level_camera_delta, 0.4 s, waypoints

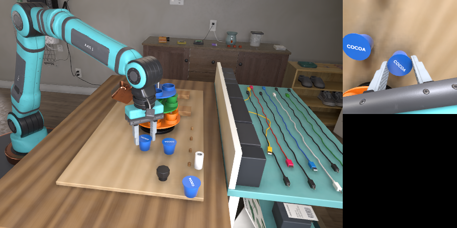R -69 440 684, 0 100 0, -87 0 -49, 47. Camera 492, 2 45 89, 100 -4 0

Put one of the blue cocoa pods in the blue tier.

R507368527500510499498
